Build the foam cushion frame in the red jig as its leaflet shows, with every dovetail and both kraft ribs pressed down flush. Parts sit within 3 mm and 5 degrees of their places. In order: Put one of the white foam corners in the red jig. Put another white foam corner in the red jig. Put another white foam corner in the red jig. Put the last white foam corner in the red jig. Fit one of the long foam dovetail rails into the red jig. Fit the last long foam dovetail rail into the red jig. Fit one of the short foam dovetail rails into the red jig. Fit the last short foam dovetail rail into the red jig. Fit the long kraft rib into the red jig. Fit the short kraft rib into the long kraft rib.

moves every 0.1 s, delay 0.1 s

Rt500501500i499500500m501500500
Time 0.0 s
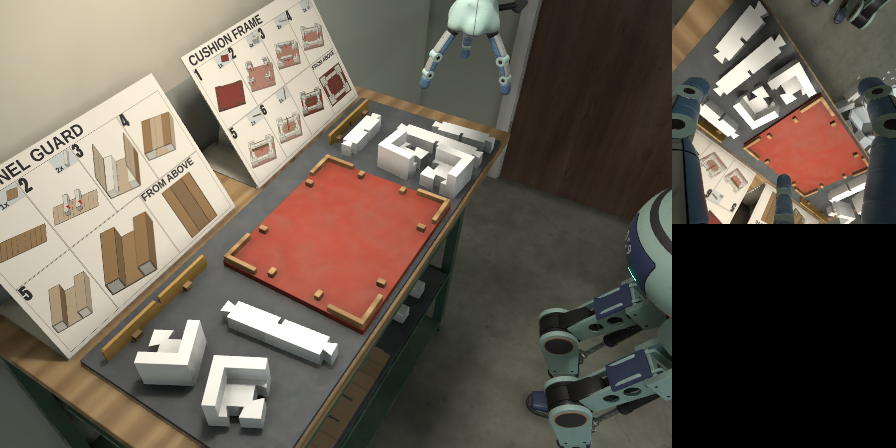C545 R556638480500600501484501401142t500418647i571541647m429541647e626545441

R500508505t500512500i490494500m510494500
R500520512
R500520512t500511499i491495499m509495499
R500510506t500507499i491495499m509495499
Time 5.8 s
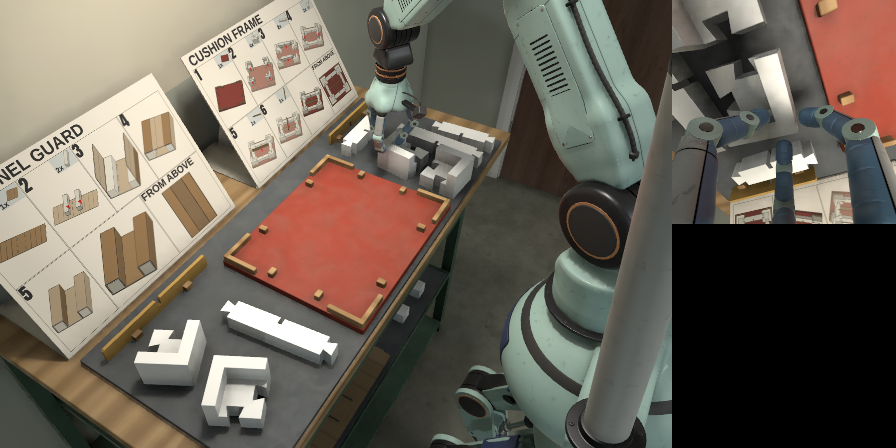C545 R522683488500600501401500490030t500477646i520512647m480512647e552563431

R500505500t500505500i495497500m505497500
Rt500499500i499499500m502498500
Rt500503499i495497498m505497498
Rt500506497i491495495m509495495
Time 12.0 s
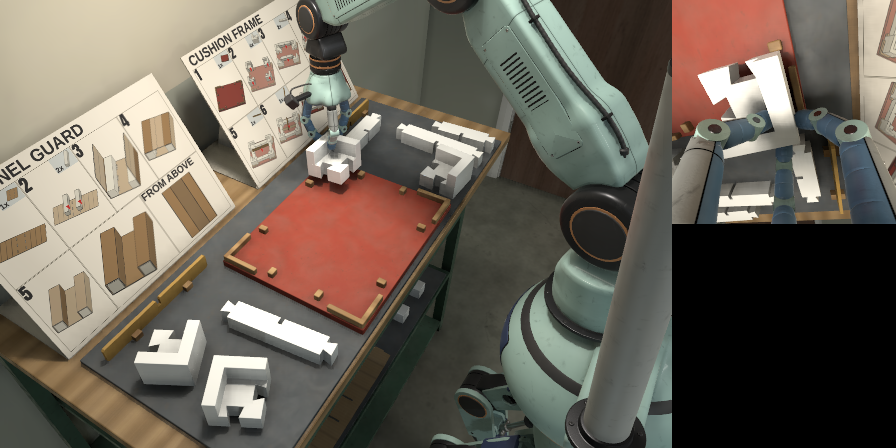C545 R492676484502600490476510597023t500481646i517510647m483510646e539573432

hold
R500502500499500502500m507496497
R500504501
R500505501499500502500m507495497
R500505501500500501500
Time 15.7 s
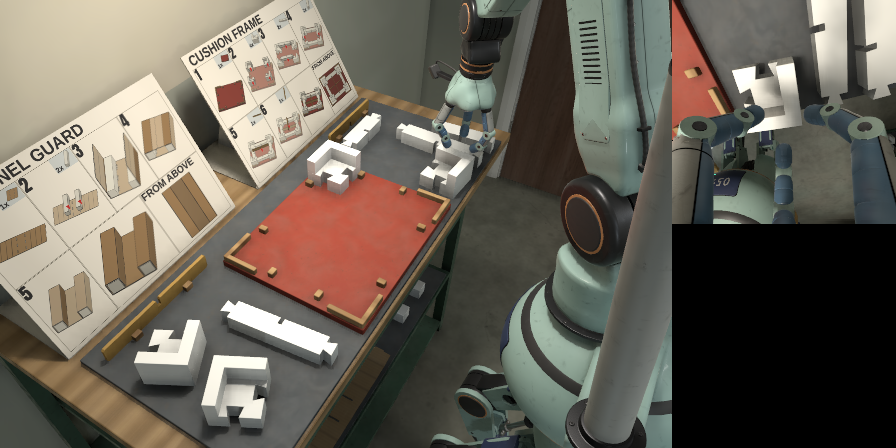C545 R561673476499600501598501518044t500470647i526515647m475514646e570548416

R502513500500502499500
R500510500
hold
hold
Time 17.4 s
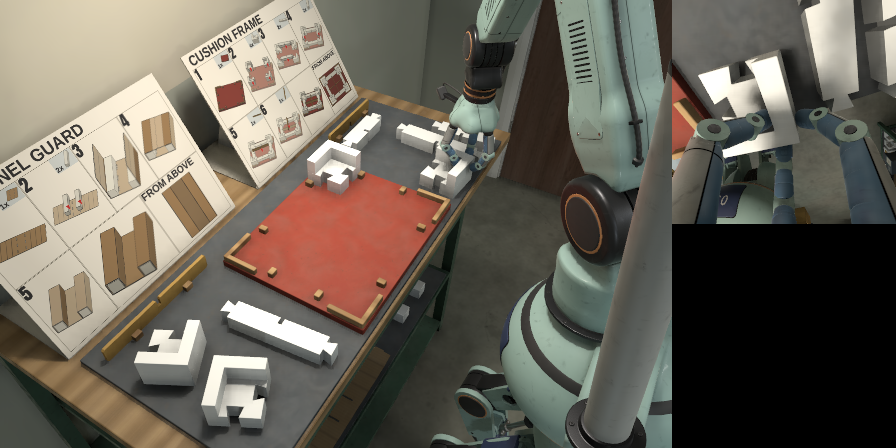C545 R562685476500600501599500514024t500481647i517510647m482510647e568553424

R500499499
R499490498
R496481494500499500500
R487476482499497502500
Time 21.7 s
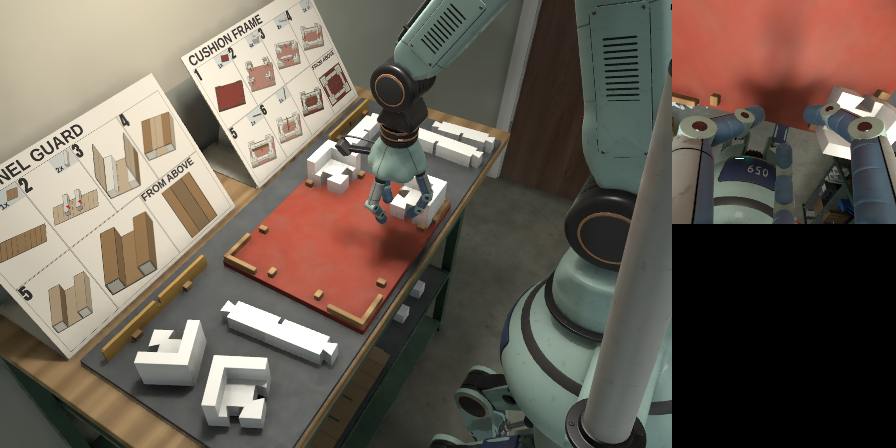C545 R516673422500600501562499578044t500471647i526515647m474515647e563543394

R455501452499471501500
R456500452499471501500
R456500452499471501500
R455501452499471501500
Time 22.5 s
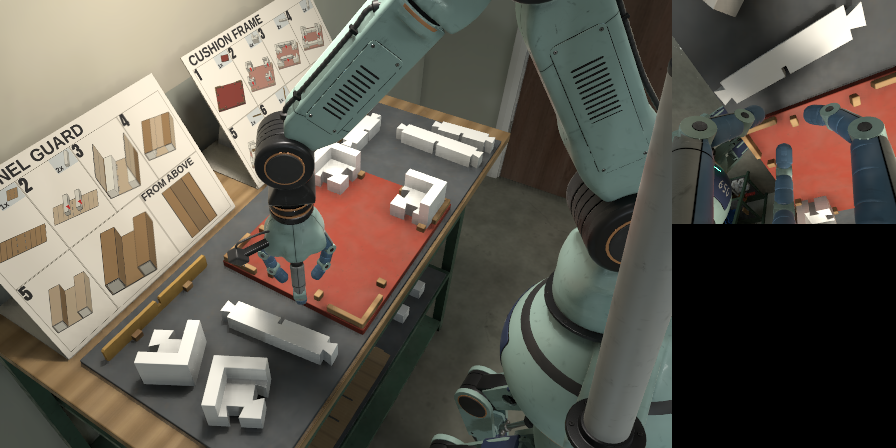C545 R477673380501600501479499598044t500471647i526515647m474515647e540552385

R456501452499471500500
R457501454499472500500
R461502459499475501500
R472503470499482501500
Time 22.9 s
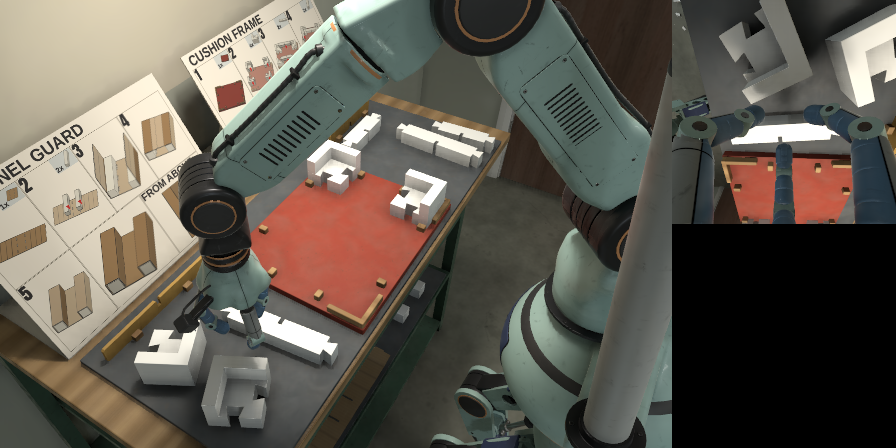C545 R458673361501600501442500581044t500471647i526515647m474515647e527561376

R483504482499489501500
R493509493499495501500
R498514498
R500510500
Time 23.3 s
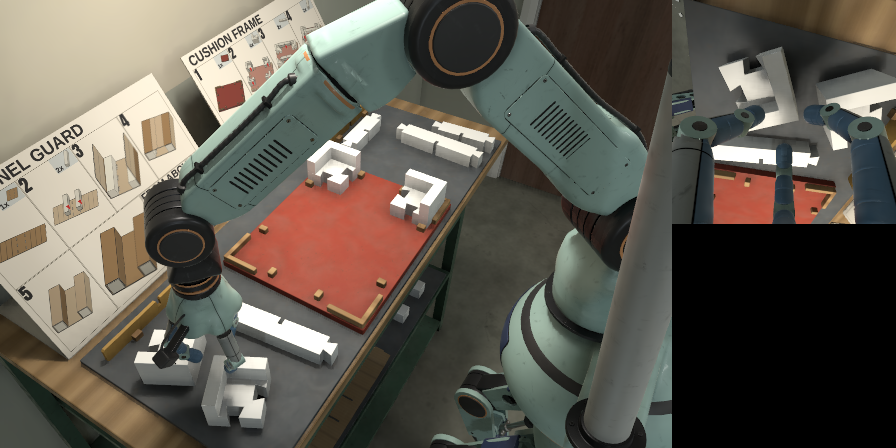C545 R454677356500600500434500575044t500471647i526515647m474515647e523566373

R500503500500500500500
hold
hold
R499507501t500505500i496497500m504497500
R499514501500500501500
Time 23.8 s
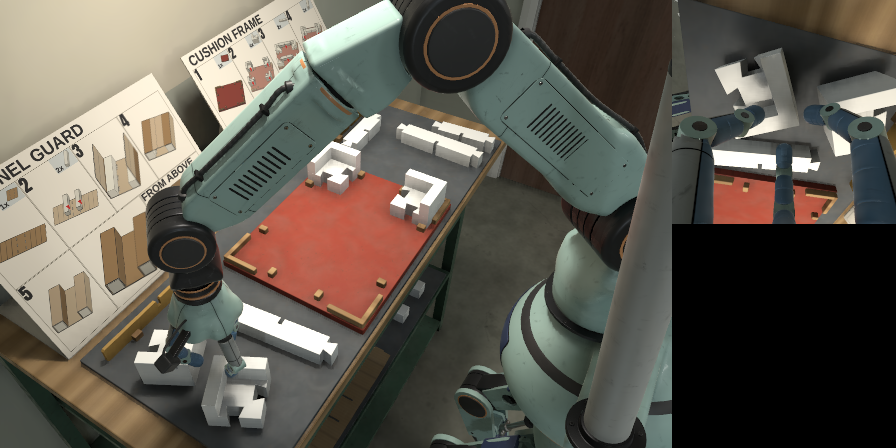C545 R453678356500600500434500575042t500471647i525515647m475515647e522566373

R499516501t500505500i496497500m504497500
R500514501t500505500i495498500m505498500
R500509500t500505500i495498500m505498500
R500505500t500505500i495498500m505498500
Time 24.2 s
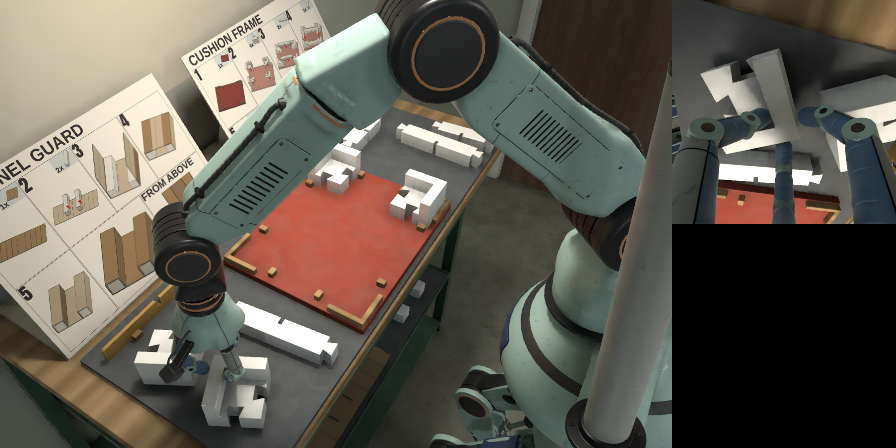C545 R453684357499600500434499575029t500478647i520512647m481511647e520569373

R500502500t500505500i496497500m504497500
Rt500502500i496497500m504497500
Rt500502499i497498498m503498498
R500501500t500505497i492496496m507496496
Rt500507496i492495495m508495495
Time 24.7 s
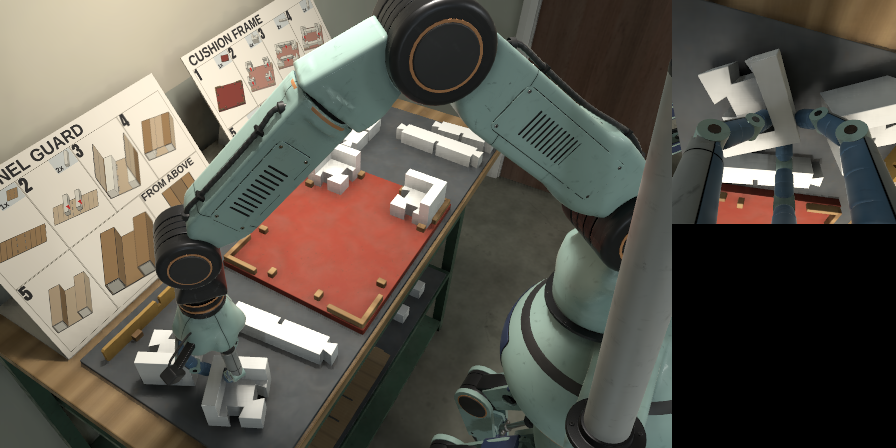C545 R453685357499600500434499575023t500481647i517510647m483510647e520569373

Rt500506497
R500498500
R500490502500499500500i493496497
R499480507500496500500m507496497
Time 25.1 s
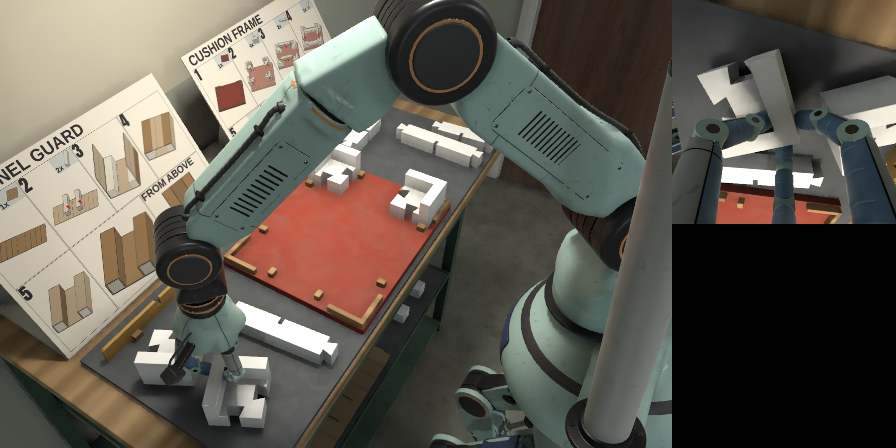C545 R453683357499600500433499574022t500481646i517510646m484510646e520568373

R499472522499489499500
R498469540498481498500
R497480556498473497500
R497493566499467497500
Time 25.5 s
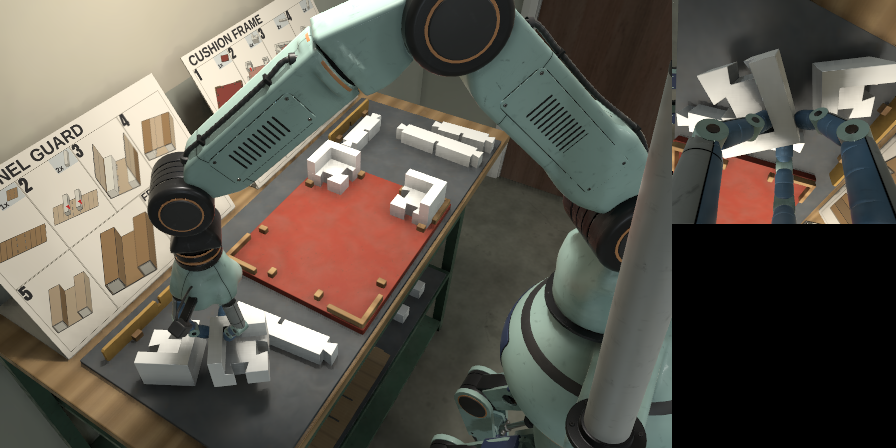C545 R453672373502600498416502554023t500481646i517510646m484510646e524564381

R496499569499465497500
R497500569500465496500
R497500568500465496500
R497501565500467497500
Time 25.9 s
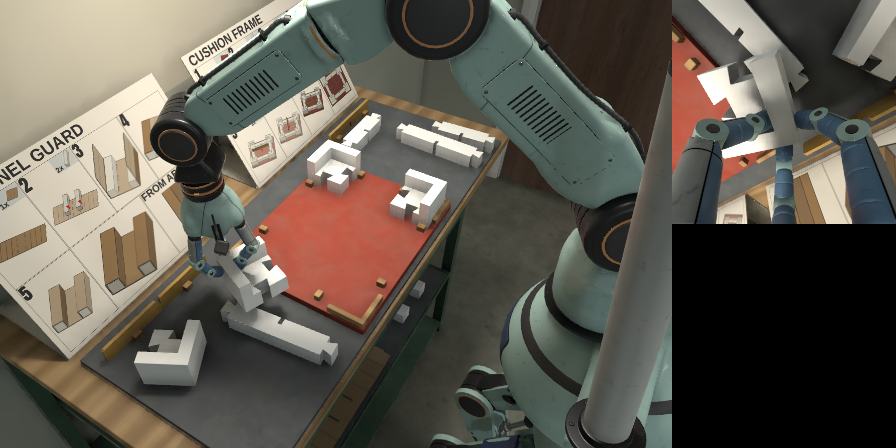C545 R452672403508600499400508504023t500481646i517510646m484510646e522568393

R497502549501475498500
R498504531502483499500
R499509514501492499500
R500514504
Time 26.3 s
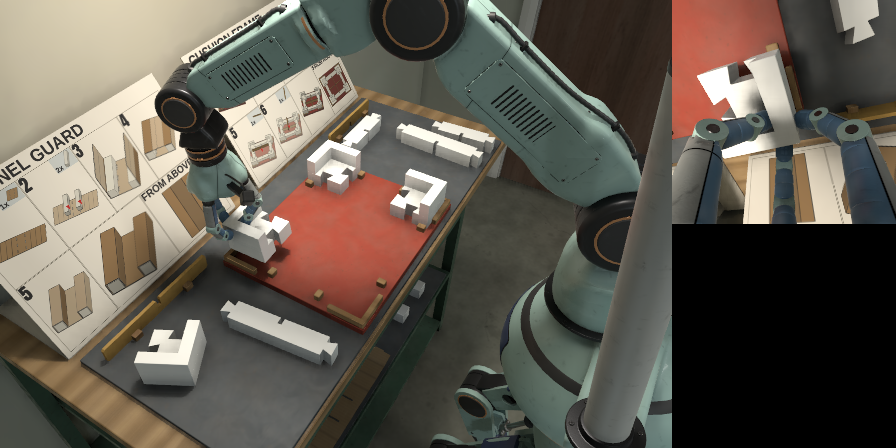C545 R451674419510599502403510477023t500481646i517510646m484510646e520572399

R500511500501500500500
hold
hold
hold
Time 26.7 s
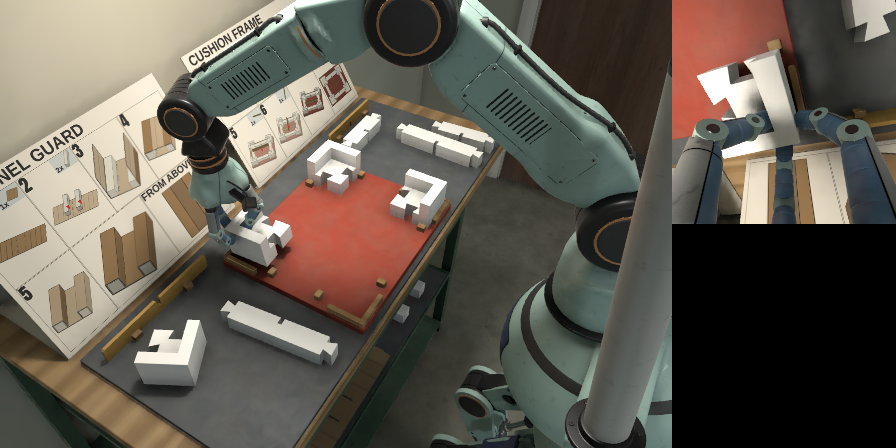C545 R451676419510599503403510477023t500481646i517510646m484510646e519573399

R499502500
R499504499
R499505499
R499505500m506495497
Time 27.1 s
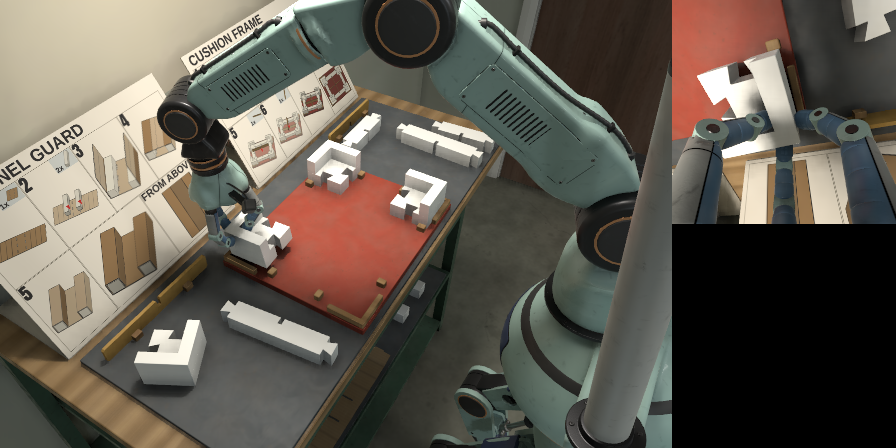C545 R451678418510599503403511477023t500481646i517510646m484510646e518574399

R499503500
R499502500
R500503500499500503500
R502504501498500506500
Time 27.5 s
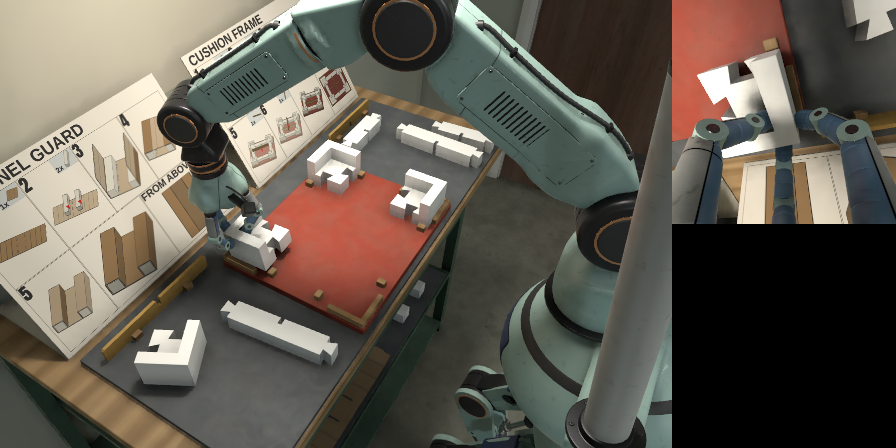C545 R451679418509600503403509477023t500481646i517510646m483509646e518574400

R504505501498500507500
R504505501499500506500
R503503501t500505498i494496497m505496497
R501501500t500504499i496497498m504497498
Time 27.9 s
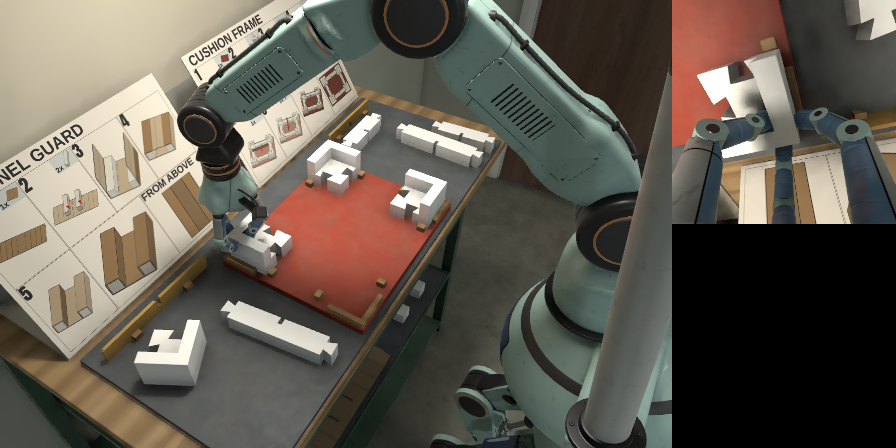C545 R452681419500600501403501477023t500481646i517510646m483509646e521571400

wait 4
R500501500
hold
R500501499
Rt500505498i495496498m505496498
Rt500506497i494496497m506496497
R500501500t500505498i495497498m505497498
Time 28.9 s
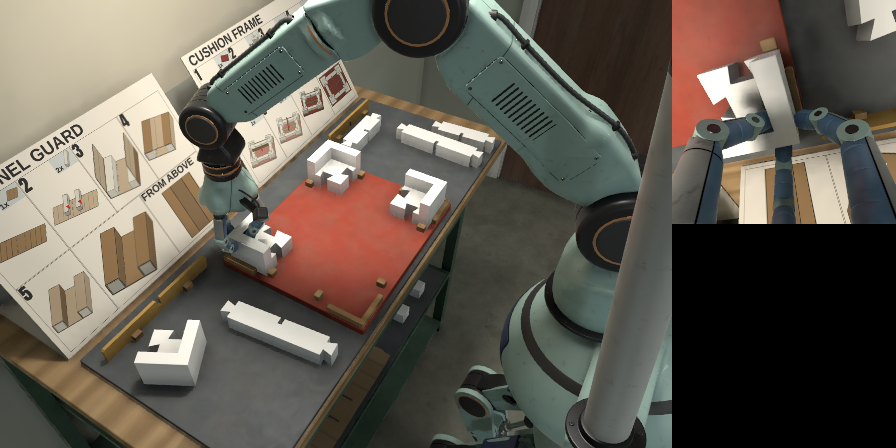C545 R452681419501600501403501477023t500481646i517510646m483509646e521571400

R500502500t500501499i498499499m502499499
Rt500499500i501501500m499501500
Rt500496500i503502500m497502500
R500500500t500495500i505503500m495503500
R500493500t500490500i509505500m492505500
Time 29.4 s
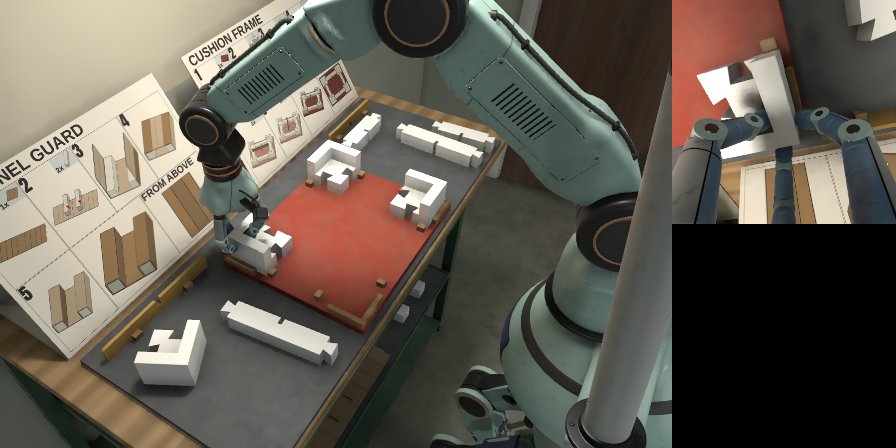C545 R452682419501600501403501477027t500478646i518511646m481511646e521571400

R499484499500501500500i507503500m494504500
R499479495500505500500t500495501i504502501
R498479490500511500500
R495487479500522500500
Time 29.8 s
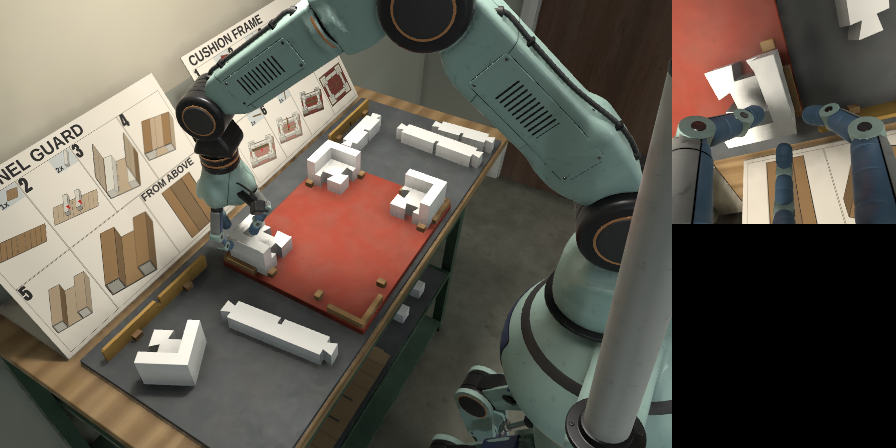C545 R452675417501600501402501483043t500470647i525515646m475515646e524567399

R492496468500532500500
R491500461500539500500m500500501
R491500458500543500500
R491500457500545500500
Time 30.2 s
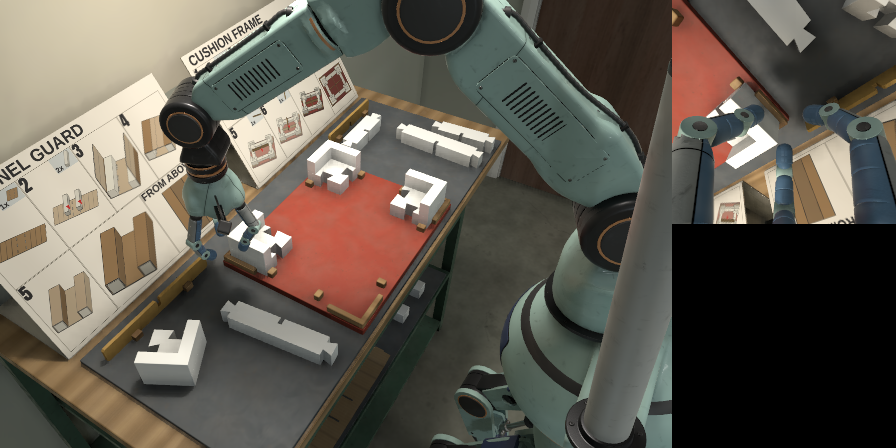C545 R448673403501600501405501532044t500470647i525515647m474515646e522567392

R490500456500545500500
R490501457500545501500
R491500457500545501500
R491500456500545500500
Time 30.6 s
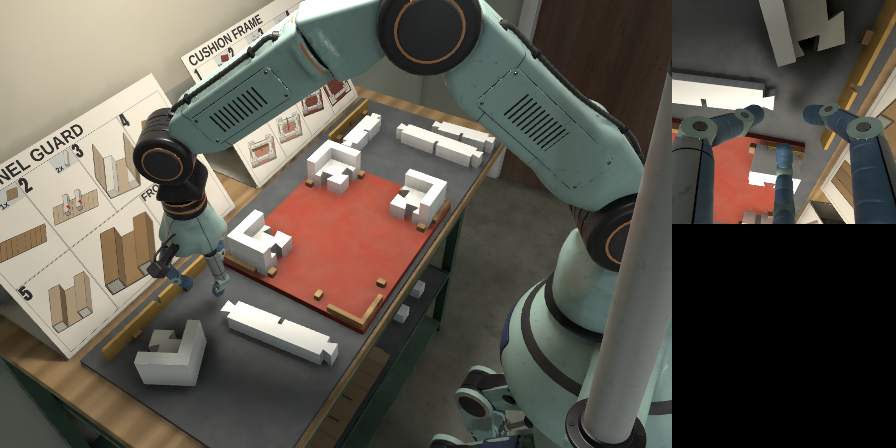C545 R444673384500600501447499585044t500470647i525515647m475515647e519569384

R491500457500544500500
R491500459500542500500
R492500463500538501500
R495502474500528501500
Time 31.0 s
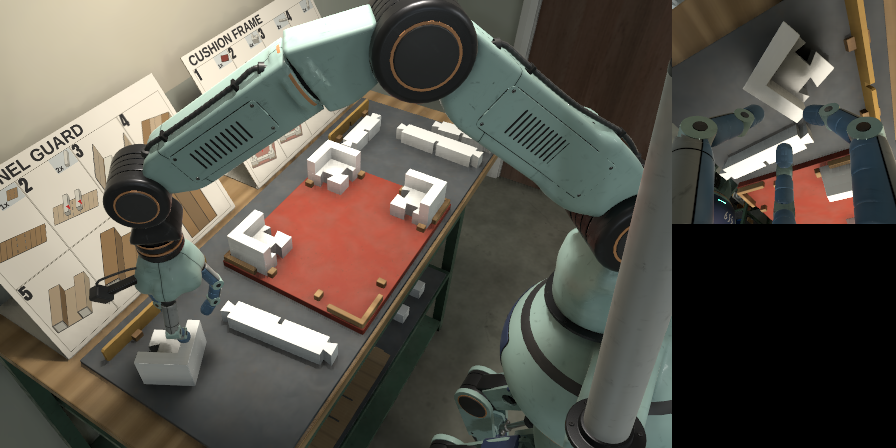C545 R440672365501600501509499600044t500470647i525515647m475515647e516573375

R497504485499517500500
R498509493499508500500
R499513498
R500510500
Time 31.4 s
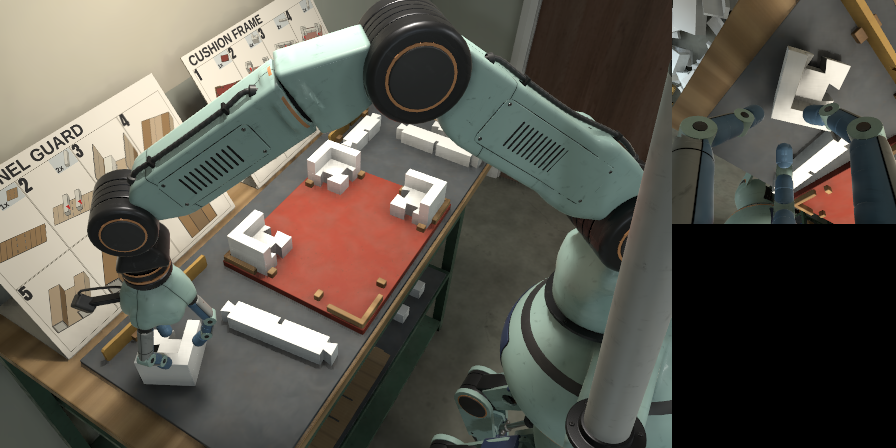C545 R438675359500600500531500595044t500470647i525515647m475515647e514575373

hold
hold
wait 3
R500499501
hold
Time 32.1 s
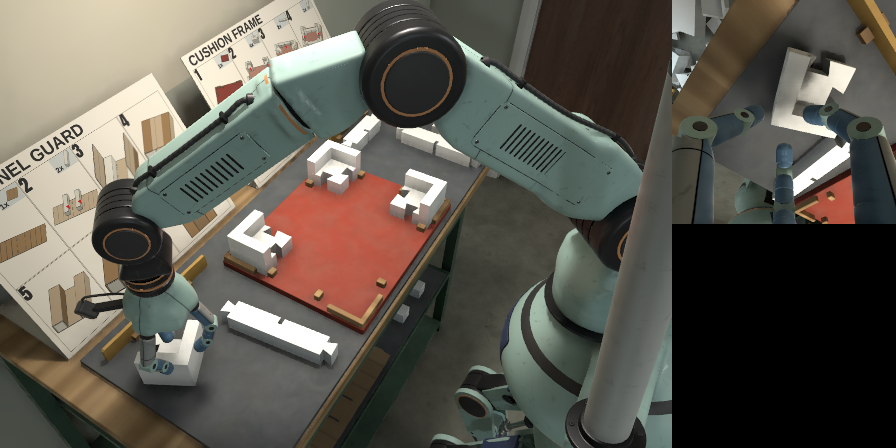C545 R438677359500600500531500595044t500470647i525515647m475515647e514575374

hold
hold
R500507499t500506500i495497500m505497500
R500515499
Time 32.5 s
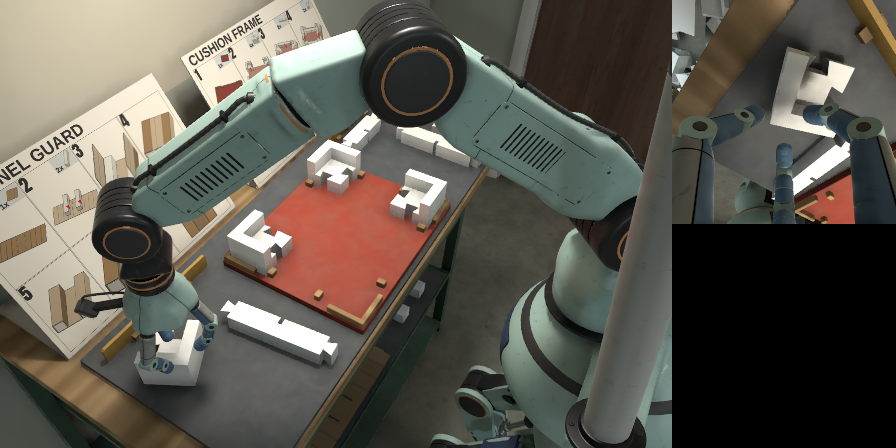C545 R438678359500600500531500595042t500471647i525514647m475515647e514576374

R500517500t500506500i495497500m505497500
R500514500t500506500i495497500m505497500
R500510500t500506500i495497500m505497500
R500506500t500506500i495497500m505497500
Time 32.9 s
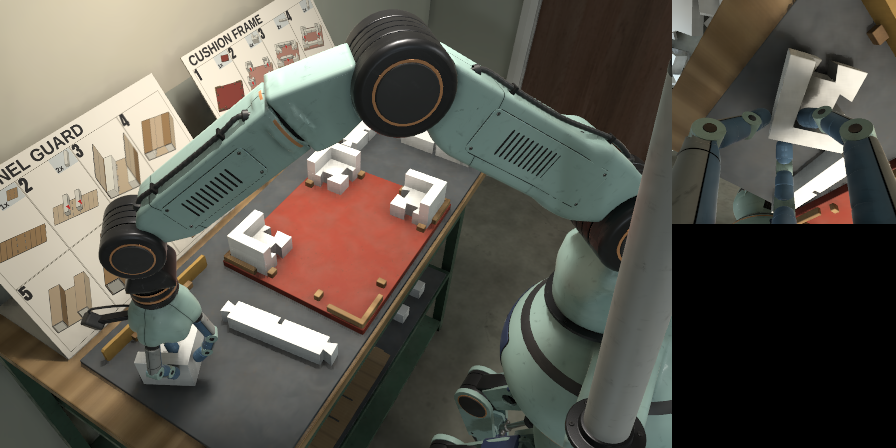C545 R438684359500600500531500595027t500479647i519511647m482511647e512579373

Rt500506500i495497500m505497500
Rt500503498i497498498m503498498
Rt500506497i492496496m508495496
Rt500507496i490494495m509494495
hold
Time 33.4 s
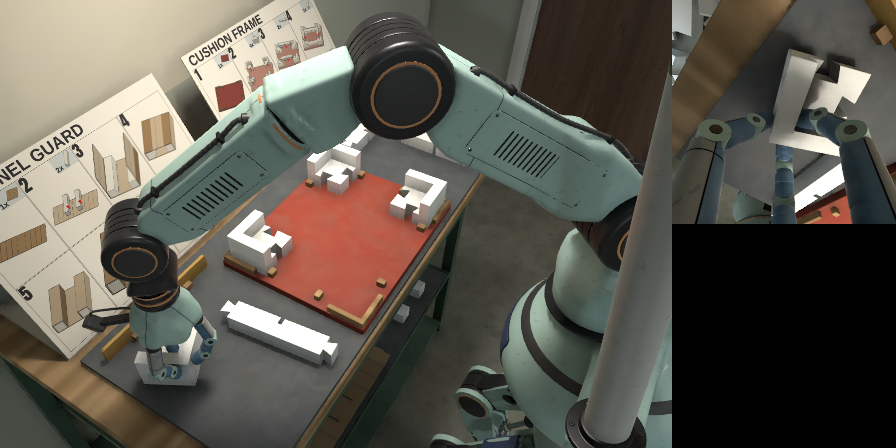C545 R438685359500600500531500595022t500481647i517510647m483510647e512579373

Ri491495496m509495496
R501499500
R502491501
R505481502501501501500
R517472507501504501500
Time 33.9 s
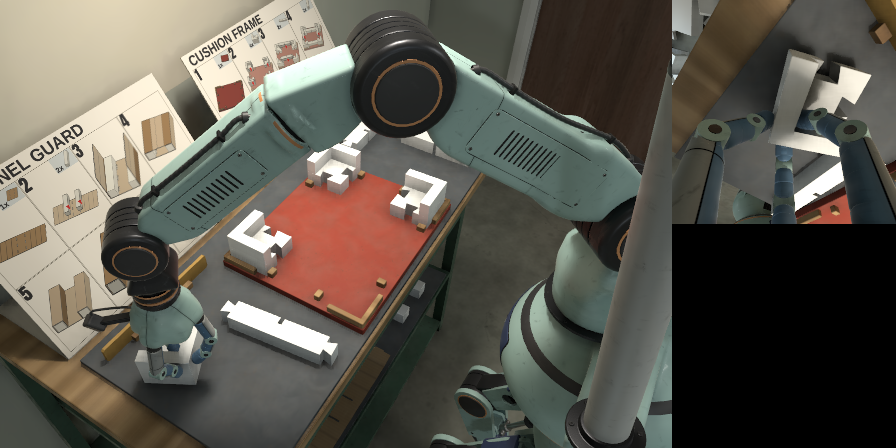C545 R439682360500600500531500595022t500481647i517510647m483510647e514576374

R531469513501507501500
R547478520502510501500
R557490524502513501500
R561497525502514500500
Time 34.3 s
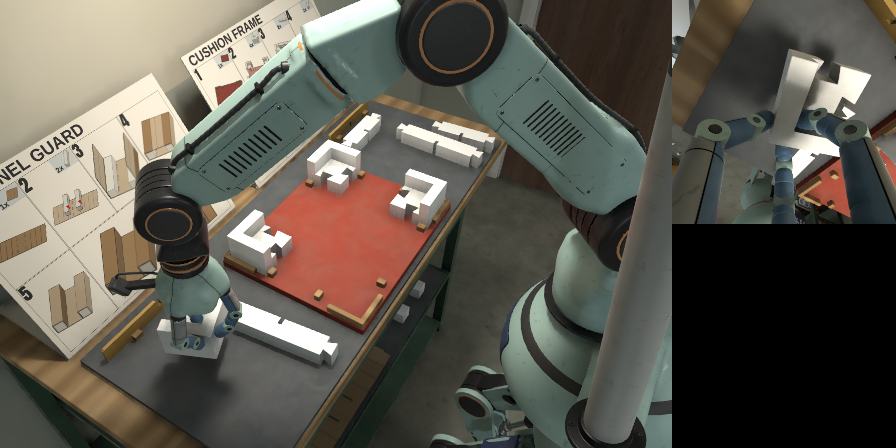C545 R455672366497600503542499591022t500481647i517510647m483510647e529559378

R562499525503514500500
R562500525503513500500
R562500525503513500500
R559500525503513500500
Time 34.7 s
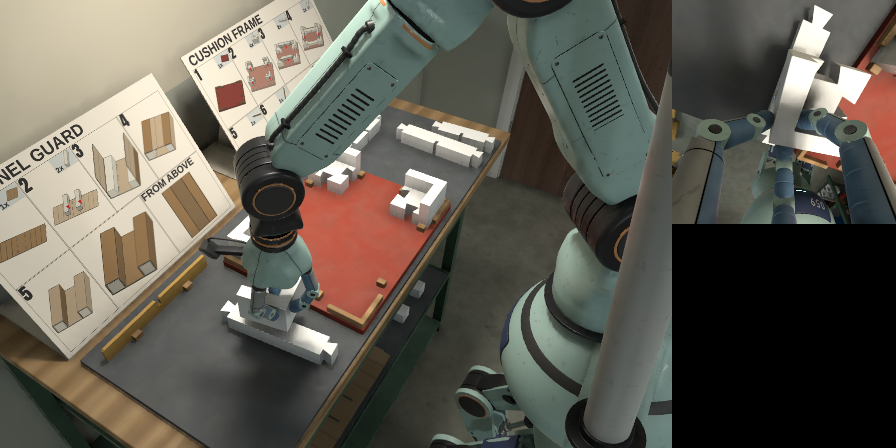C545 R482672377496600506560497580022t500481647i517510647m483510647e548548383

R554500522502512500500
R540501516502510500500
R525504510502506499500
R511510505
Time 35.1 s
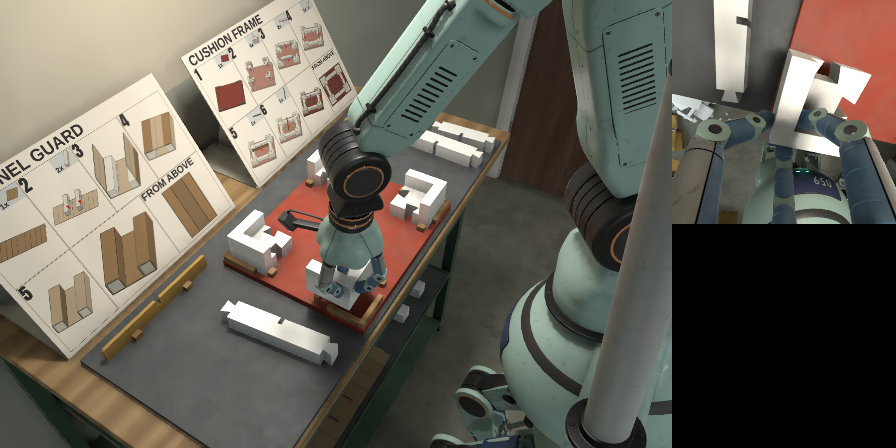C545 R502672385496599510572496569022t500481647i517510647m483510647e559543385

R503513502500501499500i492494495m509496495
R500510500
hold
hold
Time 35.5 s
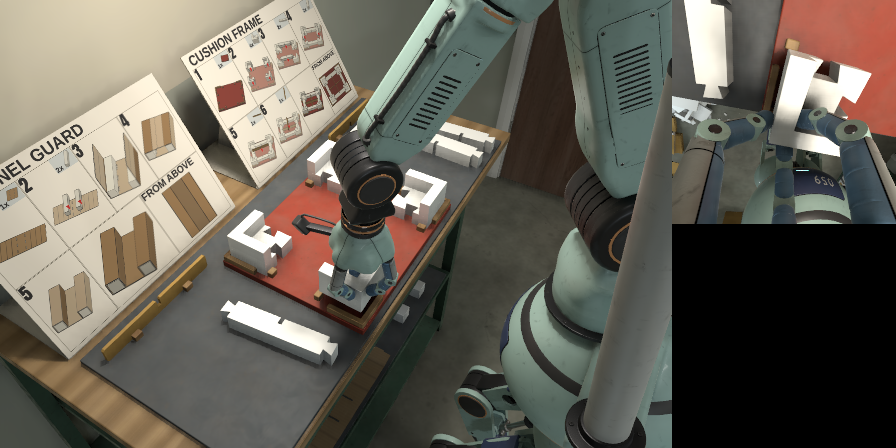C545 R504676386498599510573495568022t500481647i517509646m484510646e556544386

hold
R500503500500501502500
R500506499500502503500i491495496m507496497
R500506498
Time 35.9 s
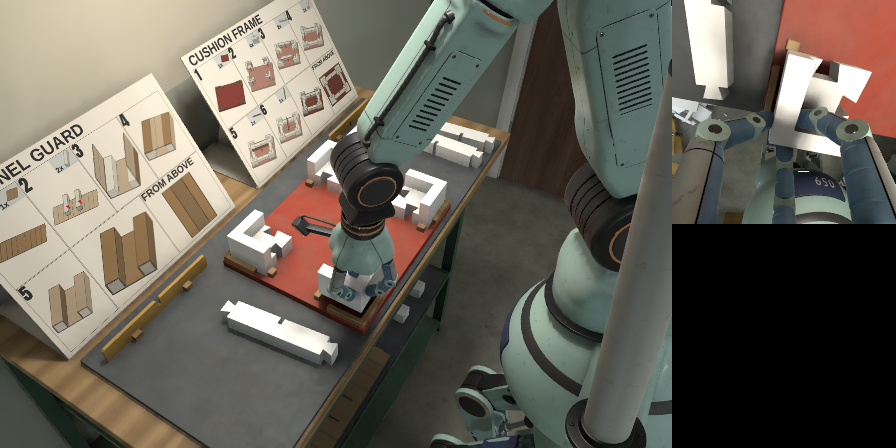C545 R504677386496599510574496567022t500481647i517509646m484510646e556544385

R501505499
R501504498
R501503498499500500500
R500503500496500500500
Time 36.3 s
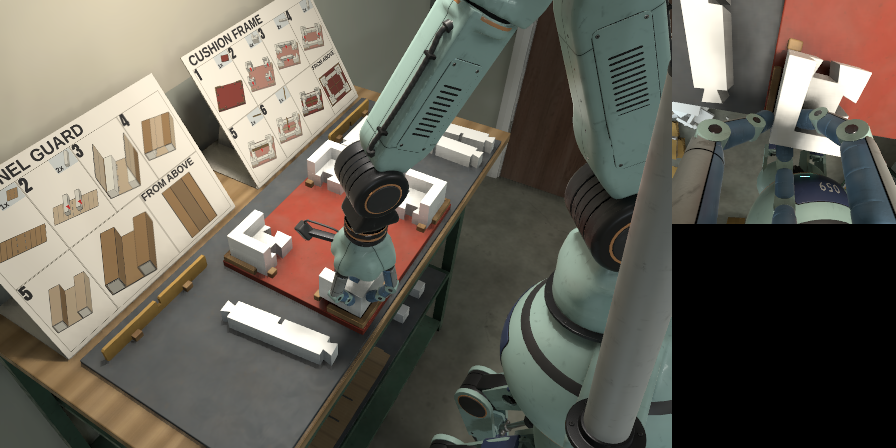C545 R504679385495599510574497567022t500482647i517509646m484510646e554545385

R499504503494500499500
R499505504494500498500
R499506504495500499500
R499504502497500500500
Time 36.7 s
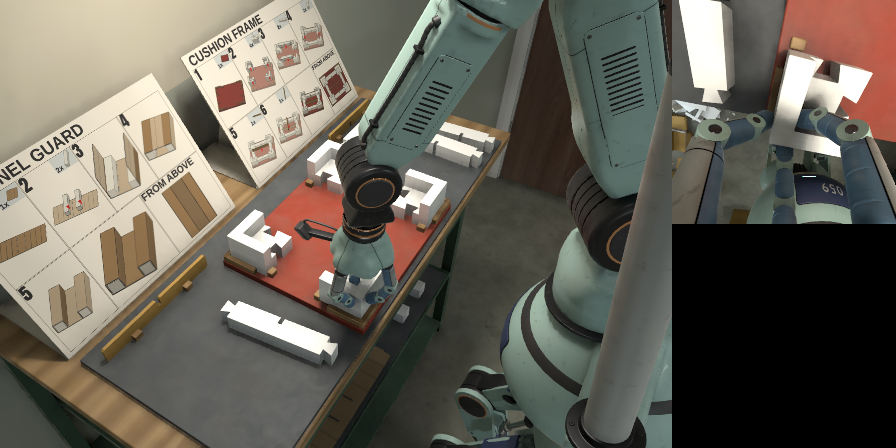C545 R504681386497600502574501567022t500482647i517509646m484510646e552546387

hold
hold
R500501500t500505498i493496497m506496498
R500502500t500502499i498499499m502499499
Rt500499500i501501500m499501500
